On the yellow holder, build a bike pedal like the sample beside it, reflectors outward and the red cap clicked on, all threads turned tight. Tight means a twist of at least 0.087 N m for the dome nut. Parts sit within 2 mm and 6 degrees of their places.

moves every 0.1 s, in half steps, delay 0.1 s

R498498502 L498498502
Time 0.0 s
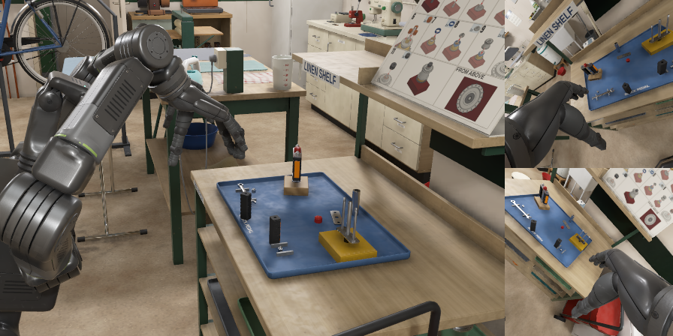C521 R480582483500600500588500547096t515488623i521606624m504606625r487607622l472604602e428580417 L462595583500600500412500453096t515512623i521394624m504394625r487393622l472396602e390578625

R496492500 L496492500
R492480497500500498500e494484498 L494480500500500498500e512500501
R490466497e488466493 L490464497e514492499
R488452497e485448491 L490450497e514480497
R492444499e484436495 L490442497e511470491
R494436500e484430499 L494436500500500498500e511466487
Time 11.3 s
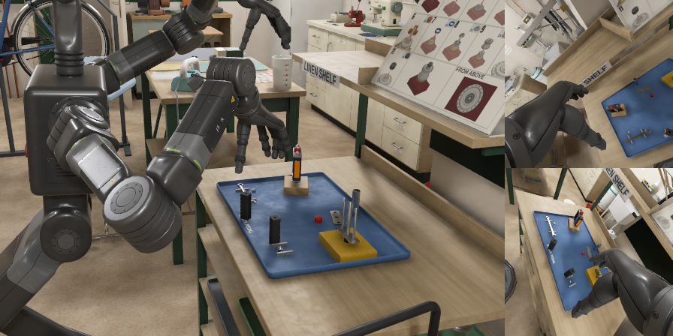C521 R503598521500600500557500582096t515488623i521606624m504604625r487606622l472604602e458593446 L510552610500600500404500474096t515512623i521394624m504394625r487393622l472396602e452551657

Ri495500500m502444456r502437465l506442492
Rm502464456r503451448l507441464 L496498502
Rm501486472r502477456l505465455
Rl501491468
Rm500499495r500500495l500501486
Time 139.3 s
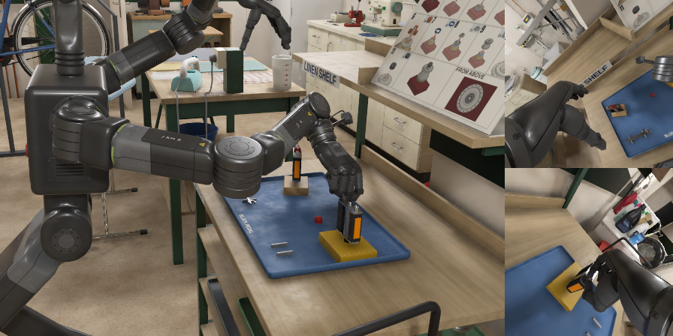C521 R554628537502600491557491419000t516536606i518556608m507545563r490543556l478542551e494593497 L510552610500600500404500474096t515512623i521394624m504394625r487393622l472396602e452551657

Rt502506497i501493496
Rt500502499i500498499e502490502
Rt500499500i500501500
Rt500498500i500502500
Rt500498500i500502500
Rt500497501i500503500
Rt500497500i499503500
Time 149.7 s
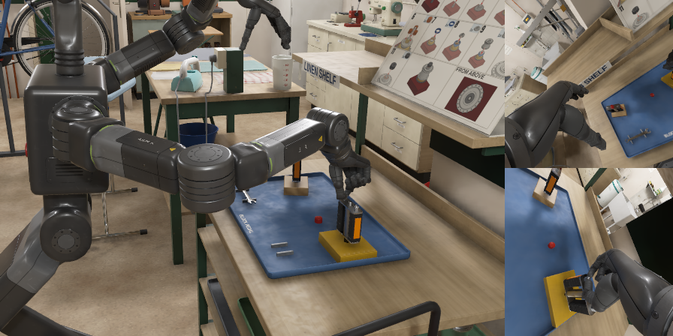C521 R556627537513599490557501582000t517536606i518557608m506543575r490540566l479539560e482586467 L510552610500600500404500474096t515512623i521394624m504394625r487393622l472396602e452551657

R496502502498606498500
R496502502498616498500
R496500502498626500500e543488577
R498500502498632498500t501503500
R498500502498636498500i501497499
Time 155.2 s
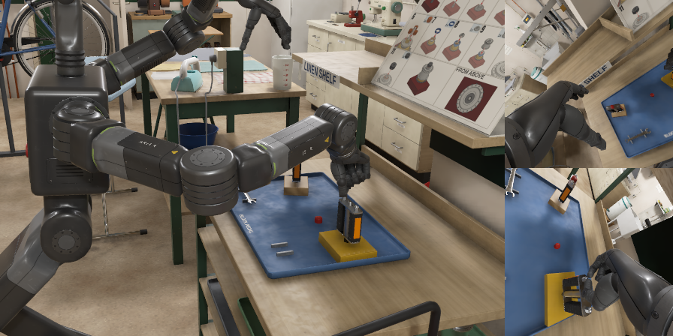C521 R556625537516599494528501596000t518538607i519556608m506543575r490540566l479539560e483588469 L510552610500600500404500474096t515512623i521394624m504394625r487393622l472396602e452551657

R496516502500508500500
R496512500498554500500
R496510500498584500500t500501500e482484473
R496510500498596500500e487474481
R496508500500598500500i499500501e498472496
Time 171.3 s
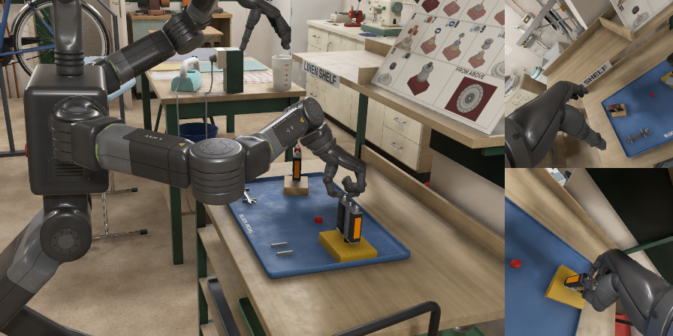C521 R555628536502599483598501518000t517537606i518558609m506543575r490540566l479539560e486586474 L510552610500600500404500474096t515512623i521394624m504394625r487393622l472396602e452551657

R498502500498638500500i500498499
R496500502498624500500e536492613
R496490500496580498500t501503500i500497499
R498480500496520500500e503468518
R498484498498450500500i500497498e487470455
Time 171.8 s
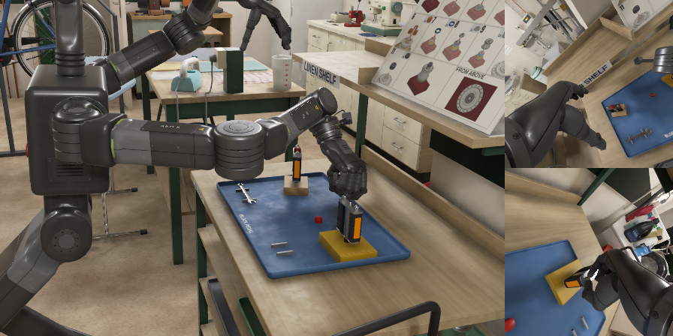C521 R554627537487598488569500428000t517537607i518557609m506543574r490540566l479539560e495584497 L510552611499600500404499474096t515512623i521394624m504394625r487393622l472396602e452551657

R498490498500398500500i500497498
R496500498500370500500t500500499i500500499
R498498500502366500500i500501500
R500498500502368500500t500498500
R500498502502374500500
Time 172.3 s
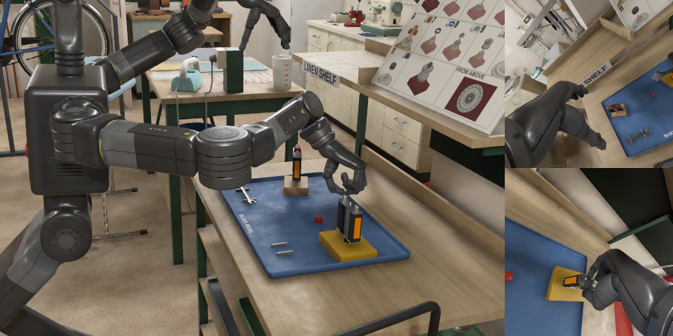C521 R555626536500598482600501505000t518539606i519556608m506543574r490540566l479539560e489581479 L510552610500600500404500474096t515512623i521394624m504394625r487393622l472396602e452551657

R500496502502384500500
R500496502502394498500
R500496502502400498500
R500498502502404500500
R500496502502404500500
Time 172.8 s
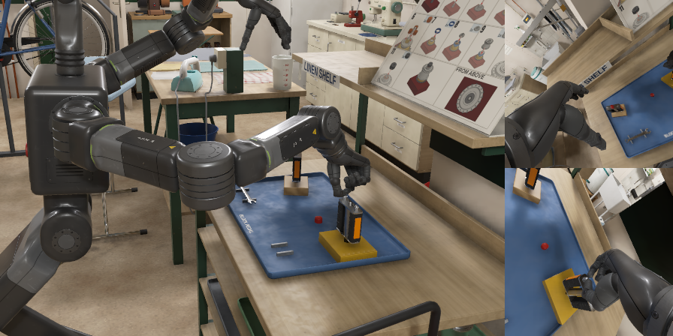C521 R555626537514598489558501581000t518537607i519556608m506543574r490540566l479539560e481585467 L510552610500600500404500474096t515512623i521394624m504394625r487393622l472396602e452551657

R500502504502418498500e516510525
R498510502500452498500
R498514502500498500500
R496510500498546500500
R496510500498578500500t500501500
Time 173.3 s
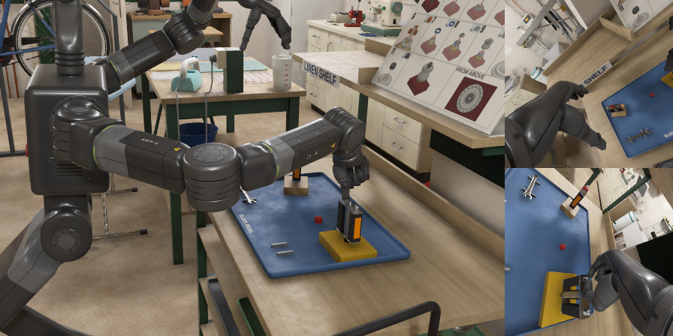C521 R556627537517599496523500597000t517537606i519556607m506543575r490540566l479539560e484587470 L510552610500600500404500474096t515512623i521394624m504394625r487393622l472396602e452551657

R496510500498594500500
R496510500500596500500e498476496
R496508500500596500500
R496508500498602500500i499500502
R496508500498612500500t502502501
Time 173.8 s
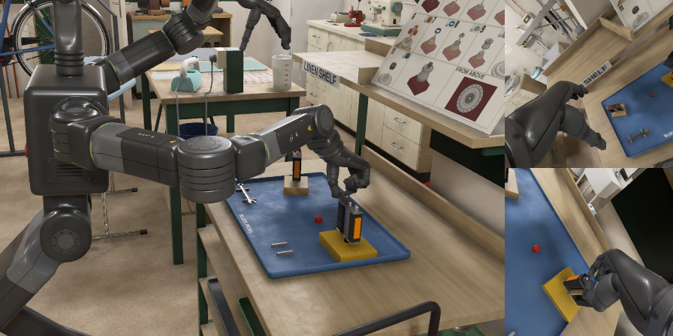C521 R555627536509599486583500556000t516537606i519557607m506543575r490540566l479539560e482582468 L510552610500600500404500474096t515512623i521394624m504394625r487393622l472396602e452551657

R496508500498624498500e543492575
R496510500498632498500e546492592
R496510500498636498500e548496612
R498508502496638498500e543502623
R498500502496610500500i500498500
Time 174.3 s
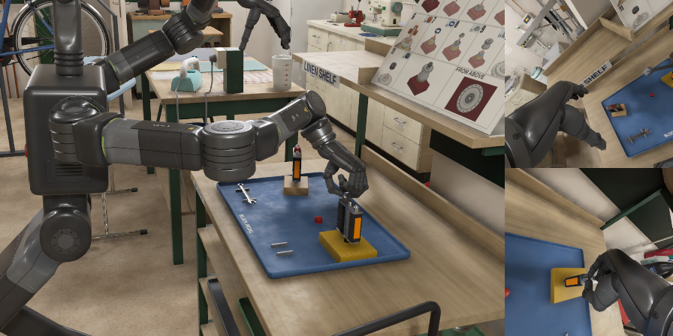C521 R554627536492599485591501459000t517538606i518558609m506543575r490540566l479539560e491580484 L509552610500600500404500474096t515512623i521394624m504394625r487393622l472396602e452551657

R498490500496564500500t502502502
R498486498498498500500t502501502i500498499
R498488498500432498500i500497498
R498494498500386498500t501501500i500498498
R498496498500368498500i500500499
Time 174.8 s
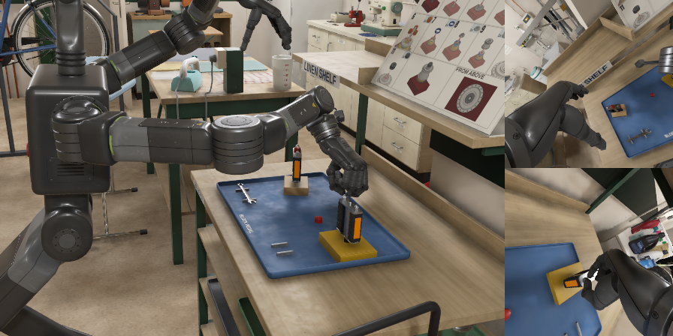C521 R554626537490598485586501449000t519538608i518556608m506543574r490540566l479539560e494580493 L510552611500600500404500474096t515512623i521394624m504394625r487393622l472396602e452551657

R500498500500368500500t500501499
R500498502502370500500t499500499
R500498502502378500500t499499499
R500496502502388498500t499499499e468508448
R500496502502398498500
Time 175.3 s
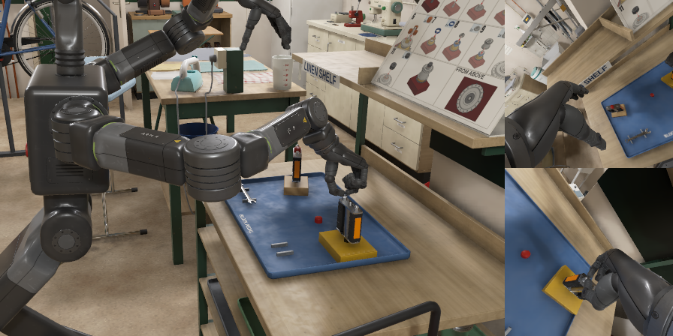C521 R555626536507598483587502549000t518538607i519556608m506543574r490540566l479539560e484583471 L510552610500600500404500474096t515512623i521394624m504394625r487393622l472396602e452551657

R500496502502402498500
R500496502502402500500
R500496504502404500500
R498504504502428500500
R498514504
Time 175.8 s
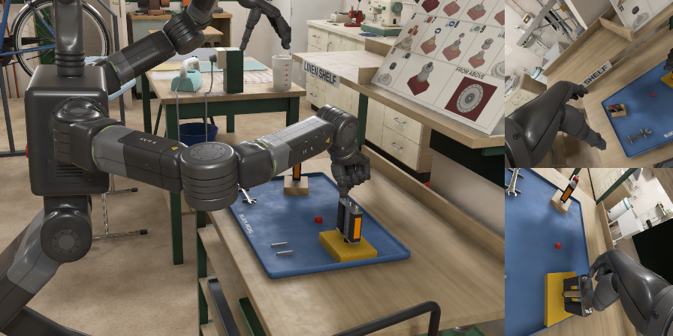C521 R556626537516599495527501596000t518538606i519556608m506543574r490540566l479539560e483586469 L510552610500600500404500474096t515512623i521394624m504394625r487393622l472396602e452551657

R498516500500514500500
R496510500498556500500
R496508498498586500500e484478475
R496508500498596500500e491472485
R496508500500596500500t501501501e500472500
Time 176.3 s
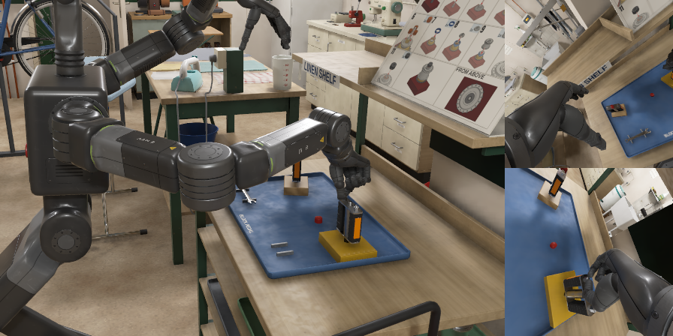C521 R556627537514599490553501585000t517537605i518557608m506543575r490540566l479539560e482586467 L510552610500600500404500474096t515512623i521394624m504394625r487393622l472396602e452551657

R496508500500596498500e513480519
R496508502498606498500t501501502i500498500e523484538
R496506502498616498500e534490557
R498506502498626500500t501500503
R498508500498632500500i501497499
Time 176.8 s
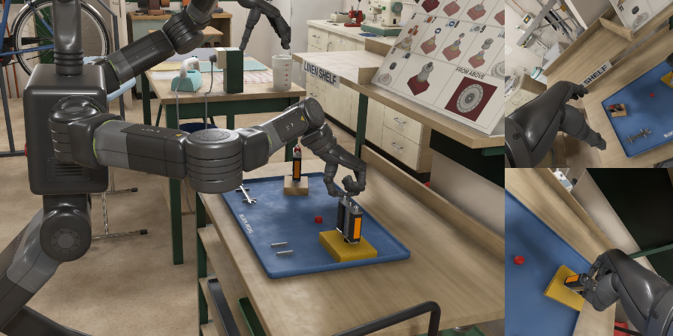C521 R555627536502599483599501516000t517538605i518558609m506543575r490540566l479539560e485580472 L510552610500600500404500474096t515512623i521394624m504394625r487393622l472396602e452551657

R498508500498638498500t502500503e546498614
R498506500496634498500i501497498e540502619
R496498500496598498500i500496498
R498488500
R500486498498474498500
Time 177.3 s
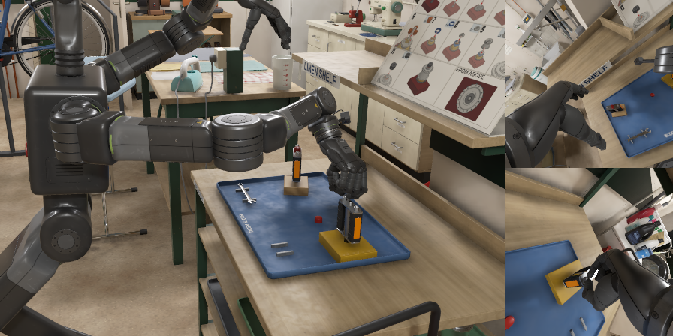C521 R554627537487598488570501429000t517538607i518558609m506543575r490540566l479539560e494580496 L510552611500600500404500474096t515512623i521394624m504394625r487393622l472396602e452551657

R500492498500414498500e479492424
R496496498500378500500i500499500e466502393
R496496498500366500500t500501499i500501500
R498496500500366498500t500500498i500502500
R500498502502370498500t499500498
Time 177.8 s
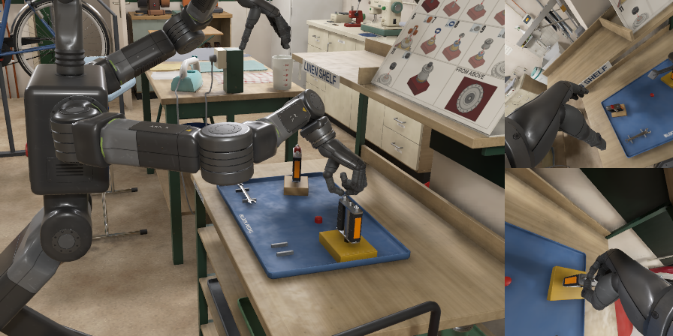C521 R555626536498598482600501496000t519538608i519555607m506543574r490540566l479539560e489580481 L509552610500600500404500474096t515512623i521394624m504394625r487393622l472396602e452550657

R502498504502380498500i500501501
R502496504502392498500
R500496502502400498500e486508477
R500496502502404500500
R500496502502404500500
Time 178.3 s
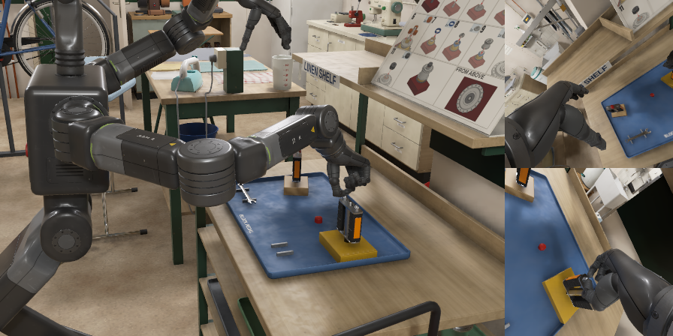C521 R555626537513598488563501577000t518538606i519556608m506543575r490540566l479539560e482583467 L510552610500600500404500474096t515512623i521394624m504394625r487393622l472396602e452551657

R500496502502408500500
R498498502502436498500
hold
hold
R496496502
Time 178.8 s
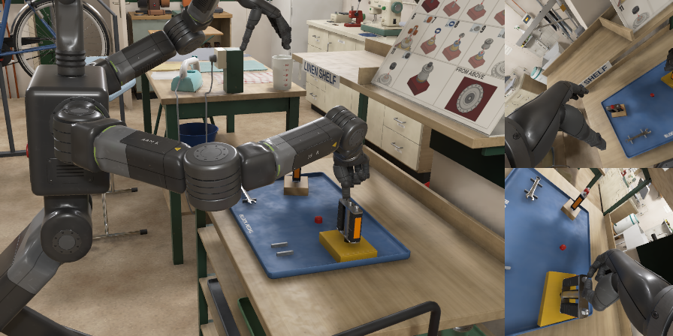C521 R556626537517598497517500598000t518538606i519556608m506543575r490540566l479539560e484587470 L510552610500600500404500474096t515512623i521394624m504394625r487393622l472396602e452551657

hold
hold
hold
R498508502498500500500
R498516504498504500500
R498514502498534500500
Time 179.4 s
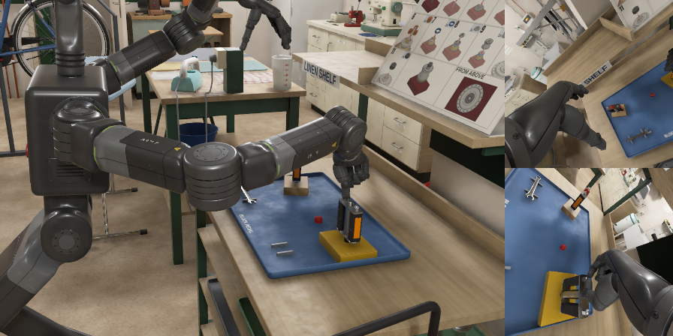C521 R556627537517598497518500598000t518537607i519556608m506543575r490540566l479539560e484587470 L510552610500600500404500474096t515512623i521394624m504394625r487393622l472396602e452551657

R496510500498568500500e486484477
R496510500500590500500i499501501e487478479
R496510500500596500500e495486492
R496508500500598500500
R496508502500602500500
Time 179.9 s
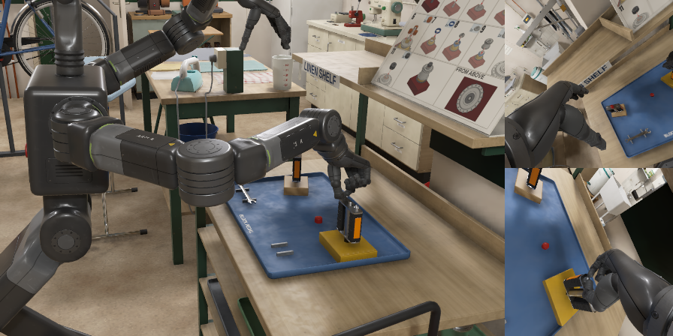C521 R556627537512598487569501572000t517537605i518558608m506543575r490540566l479539560e482584467 L510552610500600500404500474096t515512623i521394624m504394625r487393622l472396602e452551657

R498506502498610500500t502501502
R498506502498622500500i500498499
R498506502498630498500e548494592
R496506502498636498500t502502501
R496504500498638498500i500498500
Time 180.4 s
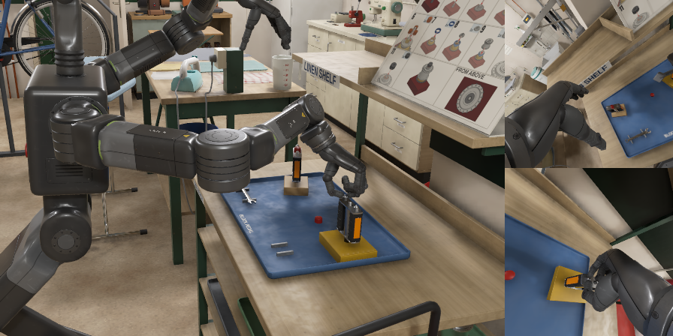C521 R555628536497599483599501486000t517536607i518557608m506543575r490540566l479539560e488582478 L510552610500600500404500474096t515512623i521394624m504394625r487393622l472396602e452551657

R496498502496622498500t502503500e534502613
R496486502496578500500
R496478502498518500500t502504499i500497499
R496482498500448500500
R498492498500398500500t500503498
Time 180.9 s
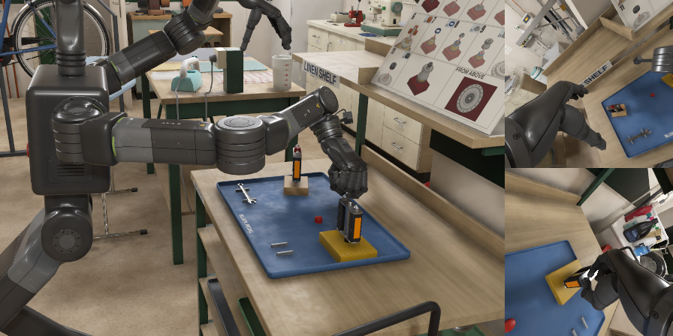C521 R554626537488598487573500431000t519538608i518557608m506543574r490540566l479539560e495582497 L510552611499600500404499474096t515512623i521394624m504394625r487393622l472396602e452551657

R498500498500372500500t499500499i500500499
R500500500500364500500t499499499i500501500
R500498502502368500500t499498500
R500498502502374500500
R500496504502384500500e466506445
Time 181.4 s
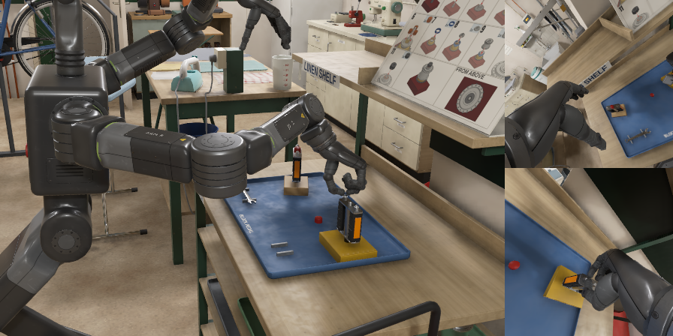C521 R555626536504598482597501525000t518538606i519556608m506543574r490540566l479539560e487583475 L510552610500600500404500474096t515512623i521394624m504394625r487393622l472396602e452551657

R500496502502392500500
R500496502502396500500
R498498502502400500500
R500496502502400500500
R500504504502422498500
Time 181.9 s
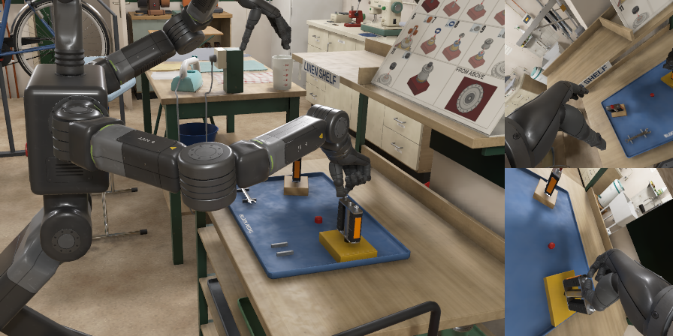C521 R556626537515599492543501590000t518538606i519556608m506543574r490540566l479539560e482586468 L510552610500600500404500474096t515512623i521394624m504394625r487393622l472396602e452551657

R498514504502458498500
R496516502500508498500
R496512500498554500500
R498510500498584502500e484484475
R498508500498596500500e491474483
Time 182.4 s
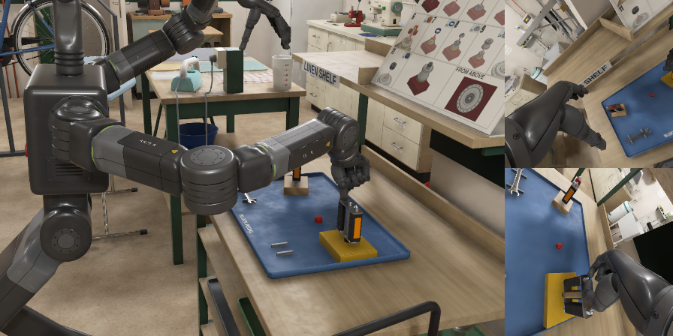C521 R556627537516598493538500593000t517537606i519556607m506543575r490540566l479539560e483588469 L510552610500600500404500474096t515512623i521394624m504394625r487393622l472396602e452551657

R498508500498598500500e500472498
R498508500498600500500i499500502e509480513
R498508500500608500500t502502501e522486534
R496506498498618498500e532490554
R496506498498628498500t502504500
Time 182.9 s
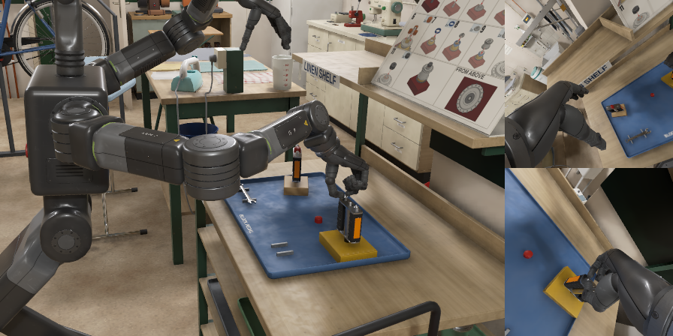C521 R555627537505599484593501536000t517535607i519556607m506543575r490540566l479539560e484582470 L510552610500600500404500474096t515512623i521394624m504394625r487393622l472396602e452551657

R496506496496634498500t502504499
R496508496498638498500t501504498e546500614
R494506496496636498500e539502621
R492496495496598498500t500504497i499500502
R492486497t501505497
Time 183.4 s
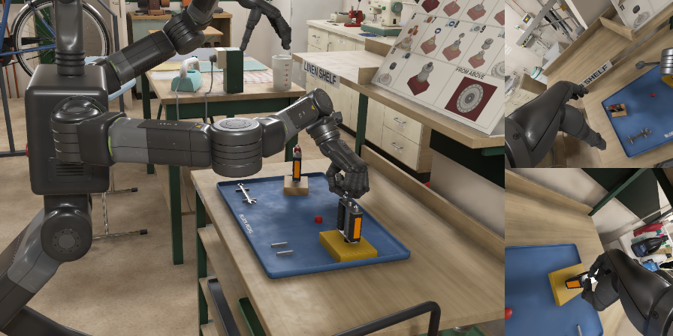C521 R555627537489598487577500436000t518536608i519557607m506543575r490540566l479539560e494581492 L510552611500600500404500474096t515512623i521394624m504394625r487393622l472396602e452551657

R494486496498476500500i500499502
R498492496500416500500i500499501
R498496498500376500500t499499500i500499499
R498498500502366500500t499497501
R500496502502368498500
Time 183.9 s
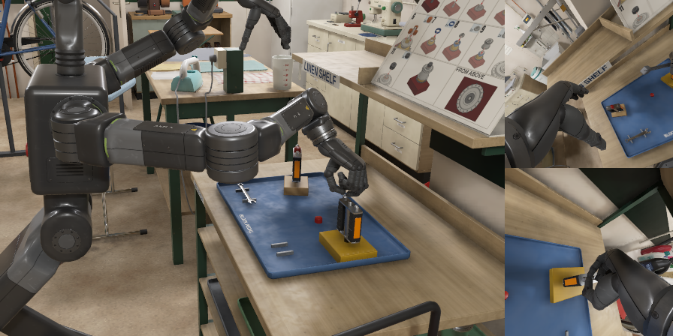C521 R554626536495598482597501475000t518540605i518557609m506543574r490540566l479539560e492581486 L510552610500600500404500474096t515512623i521394624m504394625r487393622l472396602e452551657

R502496502502372498500i500499499
R500496504502382498500i500499499e464506439
R500496502502392500500
R500496502502400500500
R500498502502402500500
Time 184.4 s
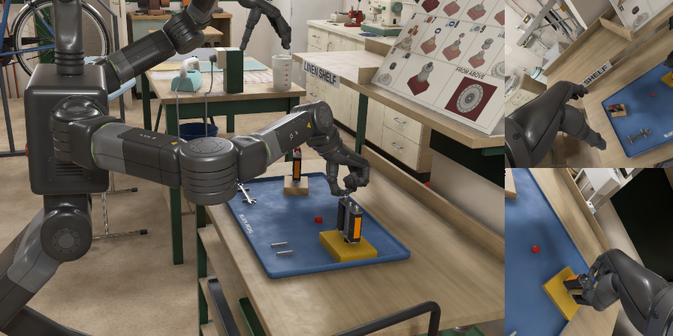C521 R555626537510598486575502567000t517538606i519556608m506543574r490540566l479539560e482583468 L510552610500600500404500474096t515512623i521394624m504394625r487393622l472396602e452551657

R500498502502404498500
R500496504502408498500
R498496504502438498500
hold
hold
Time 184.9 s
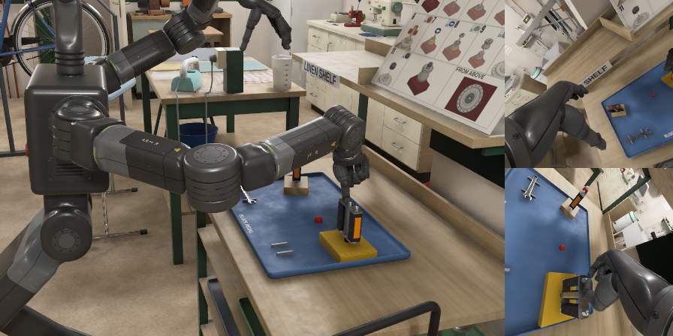C521 R556626538517598497518500598000t517538606i519556608m506543574r490540566l479539560e484587471 L510552610500600500404500474096t515512623i521394624m504394625r487393622l472396602e452551657

hold
hold
hold
hold
R500508502
R498516502498504500500
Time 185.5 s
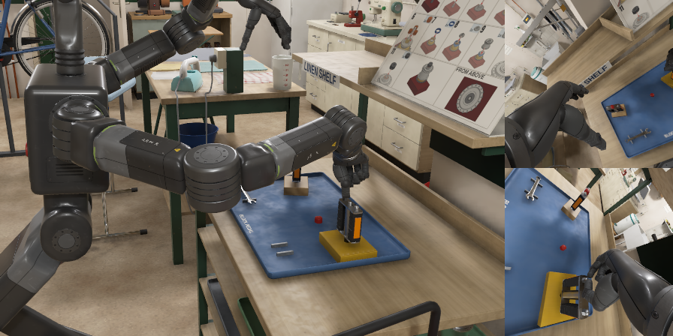C521 R556626537517598497517500598000t517538606i519556608m506543574r490540566l479539560e484587471 L510552610500600500404500474096t515512623i521394624m504394625r487393622l472396602e452551657

R498514500498534500500
R498510500498568500500e486484475
R496508500500590500500i500501501
R496508500500598500500
R498508498500598500500t502502501
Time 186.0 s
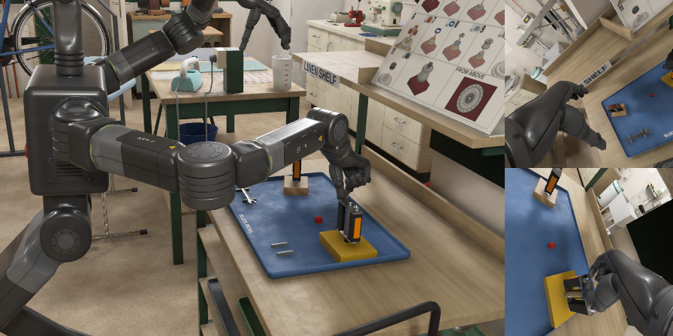C521 R556627537514598490557500582000t516536606i519556607m506543574r490540566l479539560e482585467 L510552610500600500404500474096t515512623i521394624m504394625r487393622l472396602e452551657

R498508500498602500500
R498508498498612500500i499501502
R496504500500622498500t502503500
R496504502498630498500
R498502502498634498500i500499500
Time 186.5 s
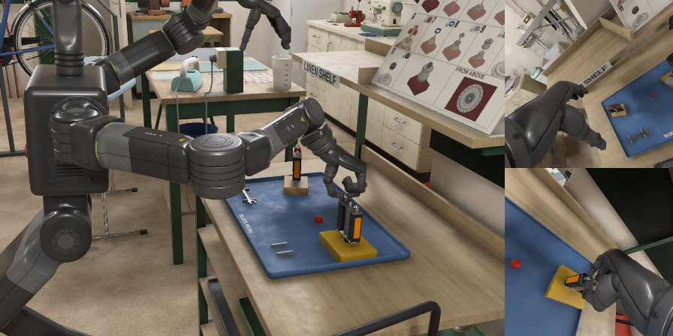C521 R555628536501599483600501508000t517536607i518558609m506543575r490540566l479539560e486583474 L510552610500600500404500474096t515512623i521394624m504394625r487393622l472396602e452551657

R498502504498638500500t502503500i500498500
R496496502498624498500t502504500e534498613
R496484502496578500500t502504499
R496476500496520500500t502505499i500497499e504478522
R498482498498448500500t501504498e489482455
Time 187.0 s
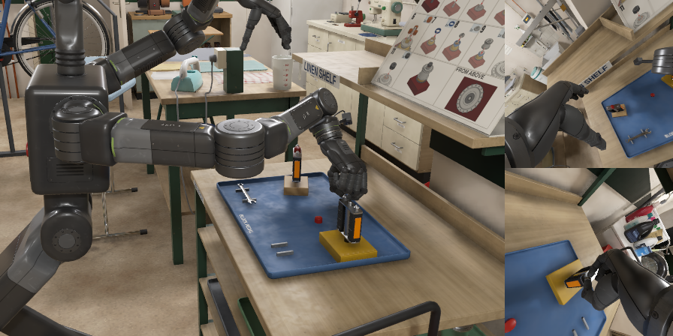C521 R554627537487598488570500428000t518537608i518558610m506543575r490540566l479539560e495583497 L510552611500600500404500474096t515512623i521394624m504394625r487393622l472396602e452551657

R498492496500398500500i501497498e475490408
R498500496500370500500t499499499i500500499e462500387
R498498500502366500500t499497500
R500498502502366500500
R500498502502370500500t499498500e457504423
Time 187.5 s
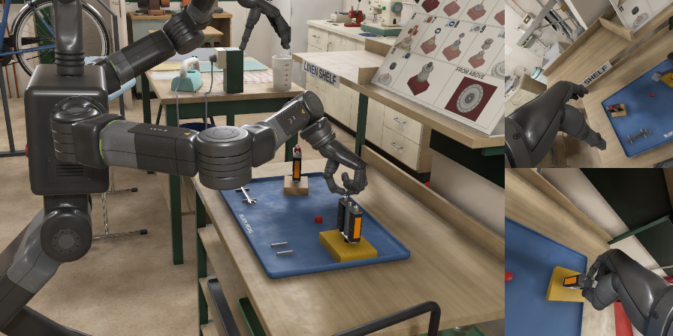C521 R555626536500598482600501506000t518539606i519556608m506543574r490540566l479539560e489581479 L510552610500600500404500474096t515512623i521394624m504394625r487393622l472396602e452551657

R500498502500382500500
R500496502502394500500
R500496504502402500500
R500496502502404500500e504512504
R500498502502402500500
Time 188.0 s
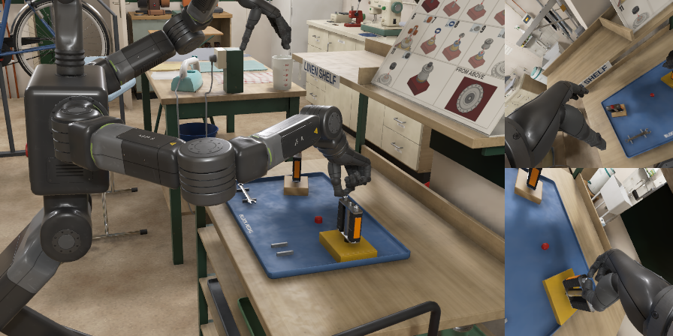C521 R556626537513598489557502582000t518537606i519556608m506543574r490540566l479539560e482583467 L510552610500600500404500474096t515512623i521394624m504394625r487393622l472396602e452551657

R498502502502422498500e516508523
R498512504502456498500
R496514502500502498500
R496512500498548500500
R496510500498580502500
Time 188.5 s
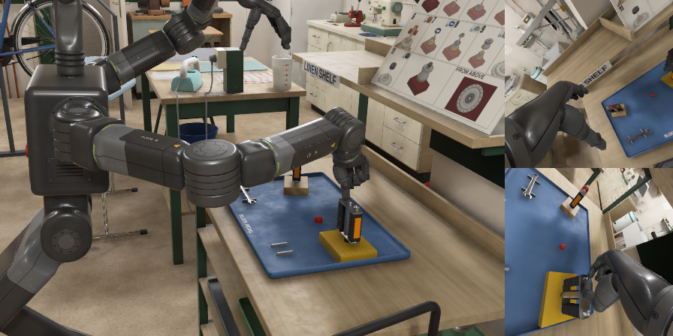C521 R556627537517598496523500597000t517536606i519556607m506543574r490540566l479539560e484585470 L510552610500600500404500474096t515512623i521394624m504394625r487393622l472396602e452551657

R496508500498594500500t501501501
R498508500500594500500
R498508498500596498500t502502501
R498508498500600500500i500501502e520484532
R496508500498610500500e530484550
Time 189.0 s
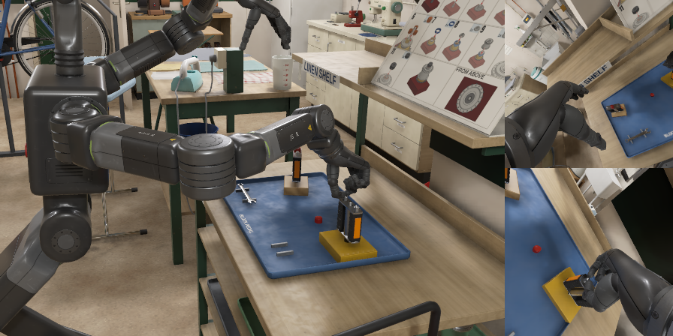C521 R555627537509599486583500556000t517536607i519556607m506543574r490540566l479539560e482581468 L510552610500600500404500474096t515512623i521394624m504394625r487393622l472396602e452551657

R496506500498620498500t502503500e541486573
R496508500496630498500
R496506498498636498500t502504499i499500502
R496506496498638498500i499500503e542500617
R494506496496616498500t501504498
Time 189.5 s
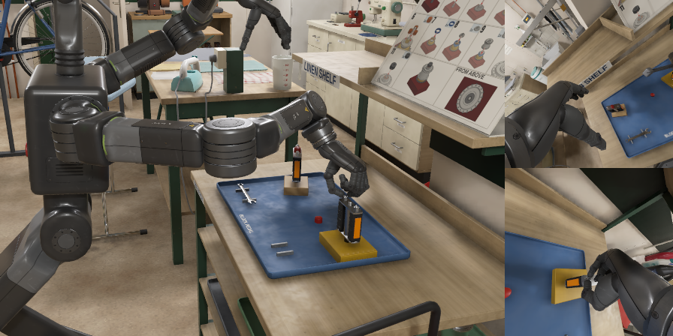C521 R555627537493599485592501461000t518536608i519557607m506543575r490540566l479539560e491579485 L510552611500600500404500474096t515512623i521394624m504394625r487393622l472396602e452551657

R492506495496570500500
Rt500505497
hold
R492506497498502500500t500505496
Ri499499502
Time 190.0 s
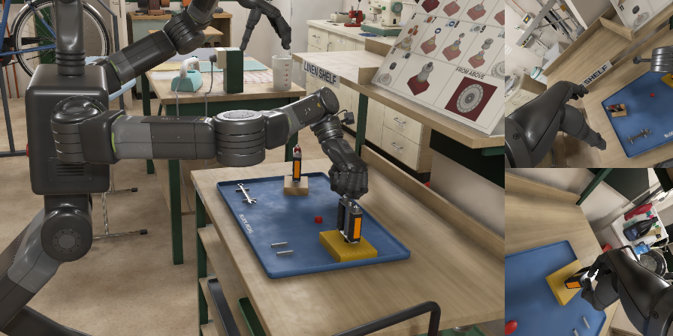C521 R555627537487598488569500428000t518536608i518557608m506543575r490540566l479539560e495578498 L510552610500600500404500474096t515512623i521394624m504394625r487393622l472396602e452551657

R494508498t500506496
Rt500502496i499501502
R494502498t500499497i499505502
R494494498t500498498i499506502
R496488498t500496500
R500480500t500496502i500501499
